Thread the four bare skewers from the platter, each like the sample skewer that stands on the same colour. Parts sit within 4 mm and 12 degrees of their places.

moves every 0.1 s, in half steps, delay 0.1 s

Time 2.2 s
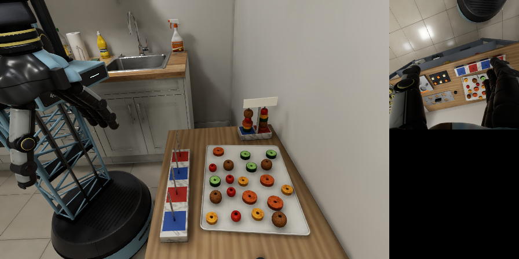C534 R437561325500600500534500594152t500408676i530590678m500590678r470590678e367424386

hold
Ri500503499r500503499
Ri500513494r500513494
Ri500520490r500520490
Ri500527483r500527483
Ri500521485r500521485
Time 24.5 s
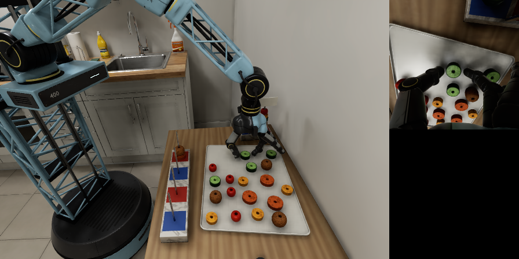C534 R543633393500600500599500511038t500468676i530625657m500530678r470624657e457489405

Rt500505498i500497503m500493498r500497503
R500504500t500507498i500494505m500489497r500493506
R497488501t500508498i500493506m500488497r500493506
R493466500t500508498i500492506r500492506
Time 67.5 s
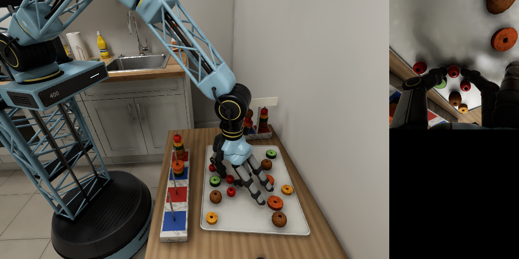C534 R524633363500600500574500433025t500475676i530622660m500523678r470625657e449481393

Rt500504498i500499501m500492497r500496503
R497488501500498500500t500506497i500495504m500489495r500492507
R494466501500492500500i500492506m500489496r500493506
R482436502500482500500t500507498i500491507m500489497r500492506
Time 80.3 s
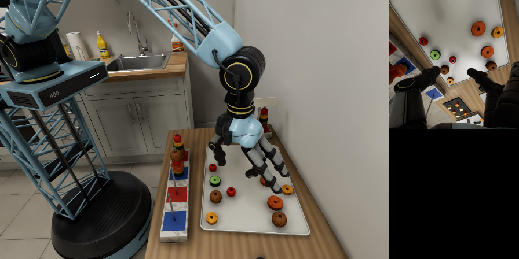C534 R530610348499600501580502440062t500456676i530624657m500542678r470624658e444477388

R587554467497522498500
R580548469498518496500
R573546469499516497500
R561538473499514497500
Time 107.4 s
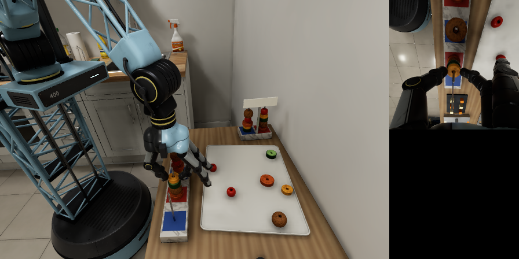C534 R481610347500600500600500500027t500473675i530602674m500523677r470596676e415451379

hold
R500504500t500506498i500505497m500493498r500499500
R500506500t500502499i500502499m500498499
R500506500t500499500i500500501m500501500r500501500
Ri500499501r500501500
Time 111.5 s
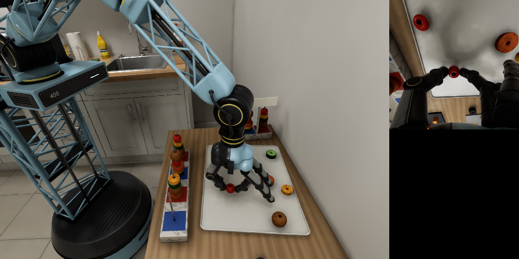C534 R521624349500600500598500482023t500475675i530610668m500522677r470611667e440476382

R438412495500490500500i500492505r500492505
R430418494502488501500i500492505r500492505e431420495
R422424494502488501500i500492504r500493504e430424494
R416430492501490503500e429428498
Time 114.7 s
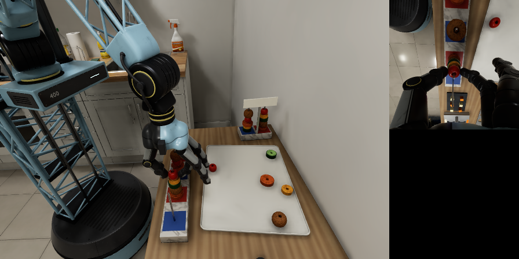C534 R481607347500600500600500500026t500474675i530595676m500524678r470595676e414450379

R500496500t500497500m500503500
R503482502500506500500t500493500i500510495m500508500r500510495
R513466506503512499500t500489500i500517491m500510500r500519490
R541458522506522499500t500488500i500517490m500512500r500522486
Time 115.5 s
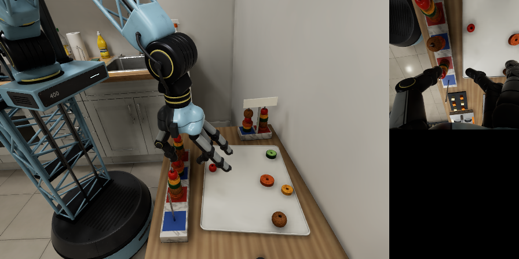C534 R498599356502600507596501471055t500460675i530622659m500538678r470614666e420451385

R586520545508538496500r500506495
R581524544508538496500i500503497r500505495
R579526543509538494500r500505496
R579528543507538493500
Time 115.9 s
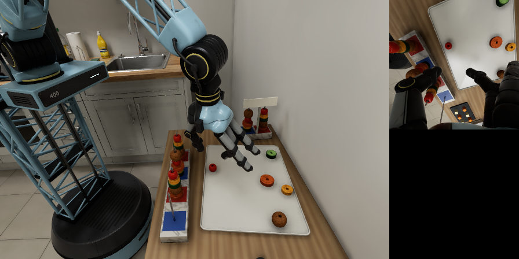C534 R514603365506599511586501448056t500459675i530620661m500539678r470616664e431459388

R578528542507538493500i500503497r500505496
R578530542506538492500i500503497r500505496
R579532540507538490500i500503497r500504496
R579534543505538489500i500506494
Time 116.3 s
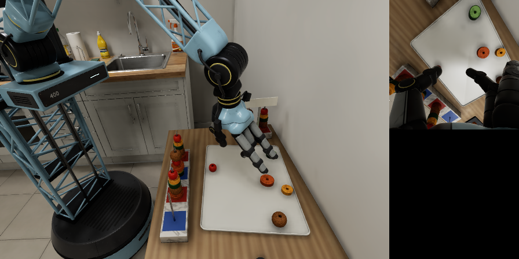C534 R531609374514598514568501426056t500459675i530618663m500539678r470622660e440467393

R578536542504538491500r500504496
R581536544504538491500
R584536546503538488500
R584540546502538489500
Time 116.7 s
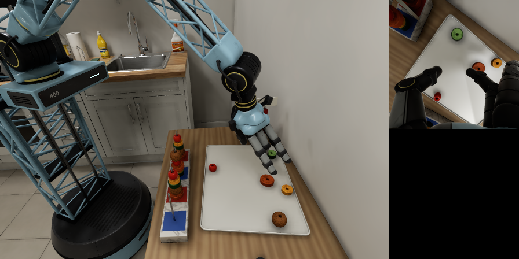C534 R549617383523597513545501410056t500459675i530619662m500539678r470621660e450477401

R583538545502536489500
R568530535501526491500
R544518524500516493500r500505496
R519506511499508494500
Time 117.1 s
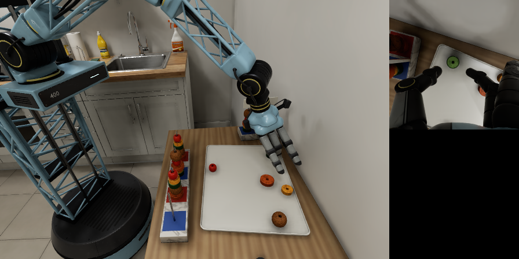C534 R565624391530595509524501403056t500459675i530619662m500539678r470622660e457486410

R506500502r500502498
hold
hold
R500500500
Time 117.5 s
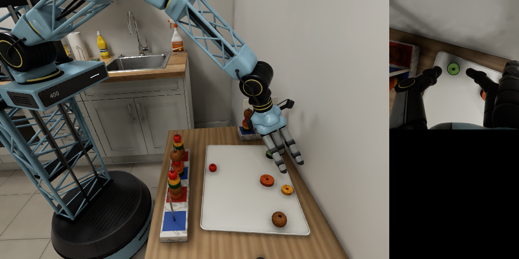C534 R567624392532594507521500402056t500459675i530619662m500539678r470625657e458486411

R500504500t500501500m500499500
R500526500t500505500m500495500
R500546500t500508500m500492500
R499548502t500511500m500489500
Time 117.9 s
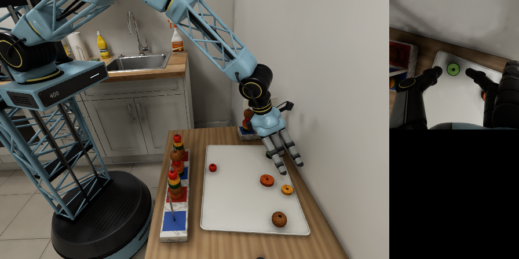C534 R567629392532594507521500402048t500463675i530619662m500534678r470625657e459490410

R499530502t500511500m500489500
R499514502t500504500m500498500
R500508500t500503500i500505496m500496499r500498502
Rt500504499i500500499m500492498r500493506
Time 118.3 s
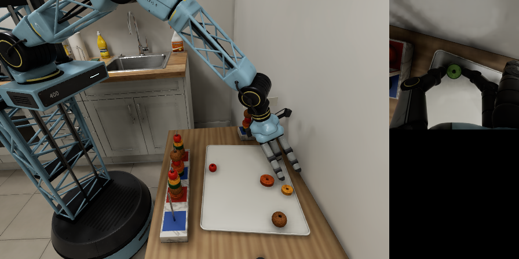C534 R567633392532594508521501402034t500470675i530620661m500527678r470624658e460492410

R501506498i500495504
R498488496499498502500t500505499i500492506m500492498r500492506
R489466491497494501500t500506499i500494504r500492506
R468440472498486499500t500505499i500497502m500494499r500492506
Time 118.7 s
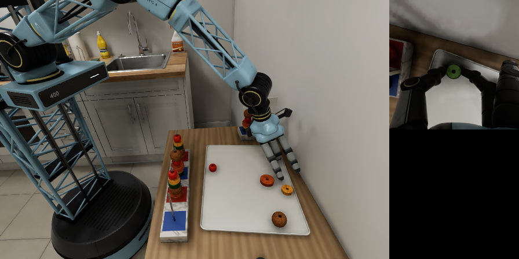C534 R565628391532594508525500403032t500470676i530607671m500526678r470614666e459490409

R442430454500478500500t500503499i500502498m500497499r500492505
R425436436500474500500i500507495r500496503
R419446434502472501500i500508494m500495499r500498501
R417452433502470501500m500494498r500498501
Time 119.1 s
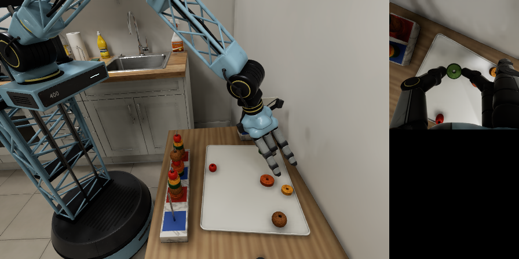C534 R549615379530594513542499409033t500471675i530608670m500527678r470608670e447475396

R417456430502468501500t500504499i500505496m500493498r500499501
R415462429502468501500i500504497m500492498r500496502
R413464428502468501500t500505499i500502498m500492498
R412466427502468504500i500502499
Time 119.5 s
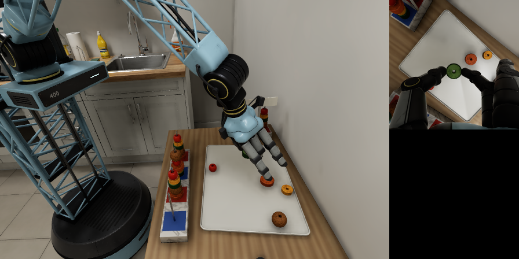C534 R534609366527594519560499420032t500470675i530607671m500526678r470604672e433467381

R413466428502468504500i500502499r500495503
R413470428502466501500r500493503
R413470428502466501500
R410472426502468501500
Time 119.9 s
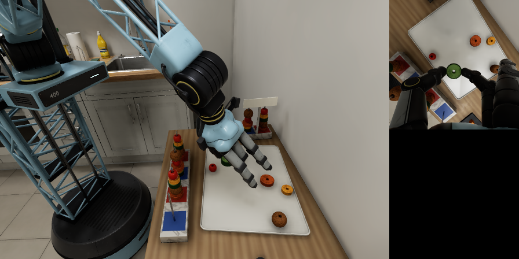C534 R515602351522594525577499436032t500471675i530609670m500526678r470597675e419462369

R412474427502470501500i500499500r500498501e438490449
R412476427502470501500e438494452
R410476426501470503500e443494460
R411480429501472503500i500495503
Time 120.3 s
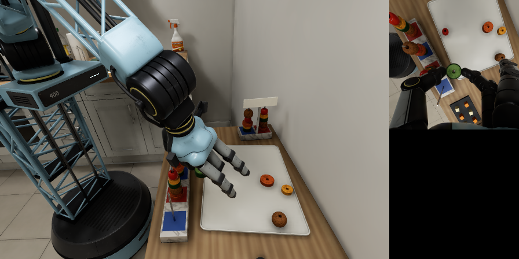C534 R496597336515594529589499455032t500471675i530607670m500526678r470595676e406460360

R417482430502474501500i500493504
R434488444502480501500
R455494463501488503500
R477498485501494503500i500497501
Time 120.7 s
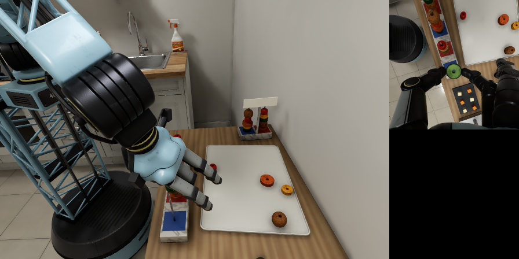C534 R481594325511594531595500468032t500471675i530601674m500526678r470595676e397459354

R493500496m500494499
Rt500503499i500500499m500497499r500504498
Ri500505497r500509496
Rt500502500i500508496r500511494
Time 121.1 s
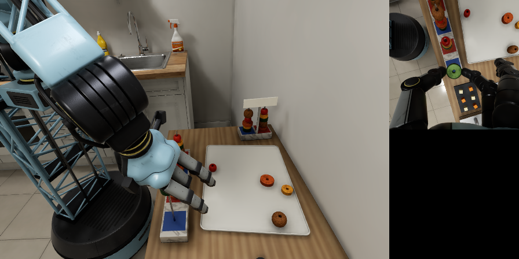C534 R481594324510594532595500469033t500471675i530600674m500527678r470599674e397460354

R498504499i500508496r500509495
R498508499i500506496r500506496
R500516500
R500528500
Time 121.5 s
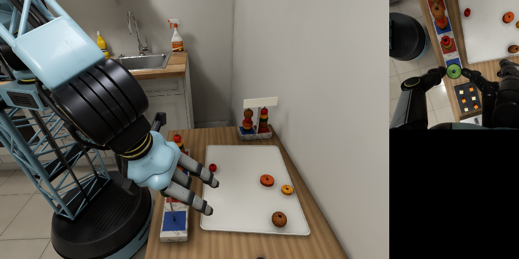C534 R480596324510594532595501469033t500470676i530608669m500527678r470608669e397461353

R500552500i500502499r500502499
R500576500
R500594500
R500600500498500499500
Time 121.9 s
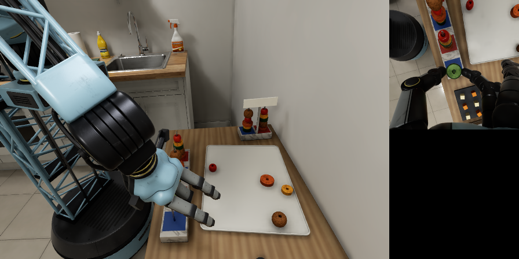C534 R480611324509594532595501469033t500470676i530610668m500527678r470610668e401469349

R500588500
R499568502t500504499i500498501m500494499r500498501
R499536502t500505499i500496503r500495503
Rt500504499i500494503r500494503
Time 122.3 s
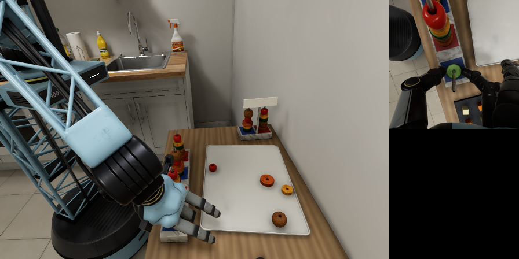C534 R480625324510594532595500469033t500470676i530608669m500526678r470608669e405478345

R500500500i500495503r500495503
Rt500502499i500498501m500496499r500499501
Ri500501499m500497499r500501500
R499502502t500501500i500501499m500499500
